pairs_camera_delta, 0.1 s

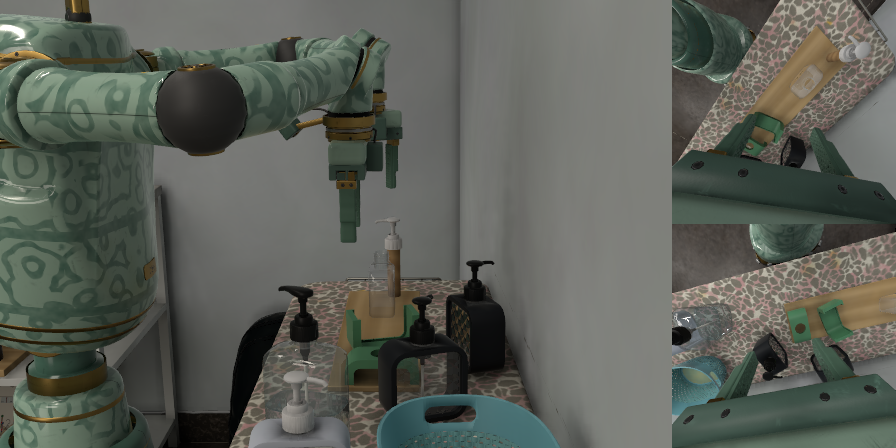R 20 2 1140, 2 97 24, 8 -24 97, 76. L 53 -69 1404, 3 98 22, 93 -11 36, 76. Base. Camera 1260, -3 -97 -22

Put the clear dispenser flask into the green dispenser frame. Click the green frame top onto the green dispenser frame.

R: position x=+17 y=+33 z=+33 rotation rx=+0.3 ry=+0.1 rz=-0.4 | L: position x=+5 y=+14 z=+26 rotation rx=+0.6 ry=+8.8 rz=+1.6 | base forward=+0 left=+0 turn_left=+0.0
